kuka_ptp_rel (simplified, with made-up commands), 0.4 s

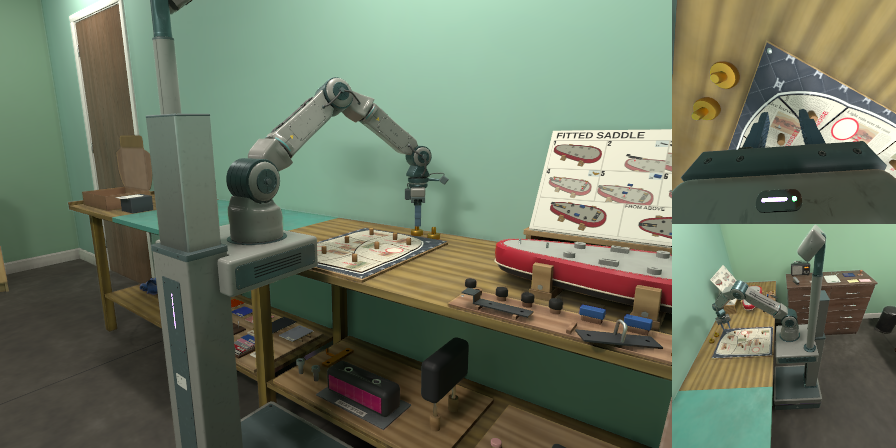R joints 2 49 -24 85 23 51 26, 622 -177 87, 0 -1 -100, -86 -51 0, 42. Torso joints 555. Base. Camera -701 -966 421, 73 65 -22, 66 -75 -3

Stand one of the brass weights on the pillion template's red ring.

PTP_REL {A1 4.24, A2 10.33, A3 5.15, A4 -24.75, A5 -4.94, A6 12.33, A7 -12.77}
